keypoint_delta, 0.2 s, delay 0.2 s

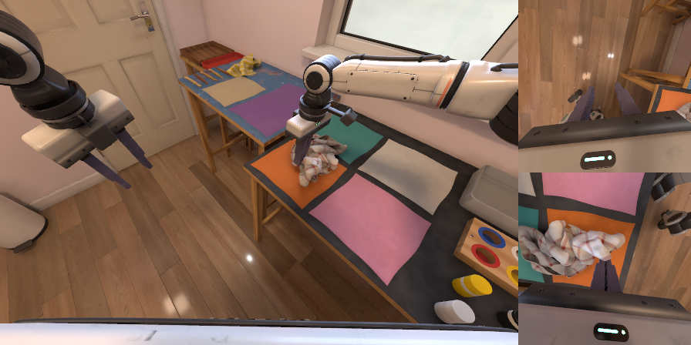R 125 427 402, -2 100 2, -75 0 -66, 2. L -280 326 267, 0 99 13, 51 -11 85, 50. Base. Camera 1303, 0 77 63, 100 0 0

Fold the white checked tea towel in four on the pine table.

R521449504483499514490499520 L500500500 B500500500
